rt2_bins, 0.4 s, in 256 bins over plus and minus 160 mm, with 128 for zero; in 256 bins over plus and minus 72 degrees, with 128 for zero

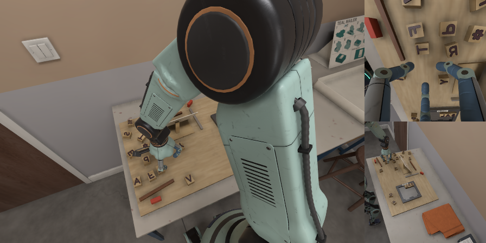R 336 120 92, 0 -9 -100, 84 -55 5, 53, tips 0 -35 147, 30 17 147, -30 18 147. Base. Camera 41 180 711, 56 -25 -79, -40 -92 0

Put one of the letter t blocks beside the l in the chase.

0 125 142 118 128 129 136 160 128 128 128 128 128 128 128 128 128 128 128 128
